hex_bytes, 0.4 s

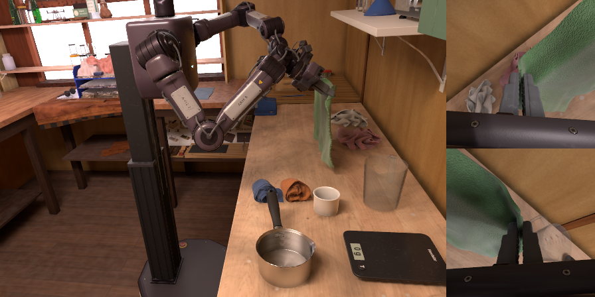R 335 321 1086, 78 62 -9, 35 -55 -76, 5. L 360 321 1312, 78 62 -9, -52 55 -65, 4. Base. Camera 1514, -3 42 91, 100 7 0

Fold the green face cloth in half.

80C8159227E88047EFFB48277E493381980A811FA8800800800
